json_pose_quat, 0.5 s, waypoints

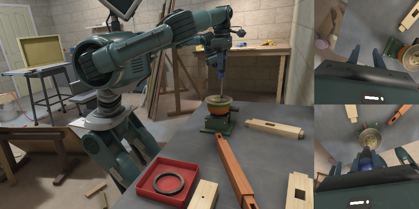R 461 91 1048, 0 0 -100, -34 -94 0, 28. L 450 294 955, 31 1 -95, -1 -100 -2, 38. Base. Camera 468 -843 1227, -31 89 -34, 95 29 -10
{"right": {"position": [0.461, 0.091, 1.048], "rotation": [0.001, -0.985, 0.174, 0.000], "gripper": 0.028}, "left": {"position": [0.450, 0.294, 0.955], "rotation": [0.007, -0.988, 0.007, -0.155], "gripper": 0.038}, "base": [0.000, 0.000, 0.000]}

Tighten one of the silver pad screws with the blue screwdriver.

{"right": {"position": [0.460, 0.089, 1.047], "rotation": [0.001, -0.732, 0.681, 0.000], "gripper": 0.000}}
